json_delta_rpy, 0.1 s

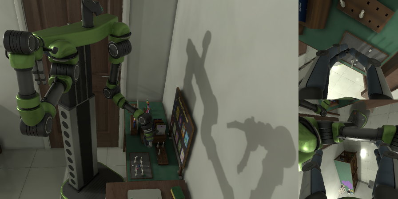R 188 -405 1668, -23 36 -90, 56 -71 -43, 126, tips 0 -75 146, 12 74 147, -12 74 147. L 388 203 865, -8 17 -98, 88 -44 -15, 5, tips 0 11 146, 12 -9 146, -12 -12 147. Base. Camera 1021 -940 2165, -42 71 -56, 83 55 9

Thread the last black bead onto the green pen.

{"left": {"position": {"x": -7.3, "y": 23.2, "z": 13.8}, "rotation": {"roll": 3.0, "pitch": 3.5, "yaw": -2.7}, "grip": 0.00}}
